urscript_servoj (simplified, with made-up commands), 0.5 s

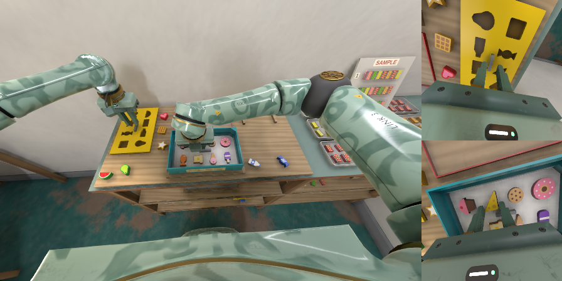R joints 91 9 -99 104 -147 102 67, 436 24 47, 25 0 -97, -1 -100 0, 33. L joints 91 45 -89 85 116 -102 71, 555 282 65, 0 0 -100, 0 100 0, 22. Torso joints 284. Base. Camera 159 -5 487, 56 -4 -83, -7 -100 0
right: servoj([1.5886, 0.1543, -1.7224, 1.8198, -2.5647, 1.7828, 1.1698])
right: rq_move(179)
left: servoj([1.5849, 0.7903, -1.5566, 1.4822, 2.0203, -1.7721, 1.2436])
left: rq_move(204)
set_torso([0.284])
set_base([0.000, 0.000, 0.0000])

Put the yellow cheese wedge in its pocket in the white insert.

right: servoj([1.6164, 0.1711, -1.7034, 1.8104, -2.5341, 1.7869, 1.1335])
right: rq_move(180)
set_base([0.000, 0.000, 0.0002])
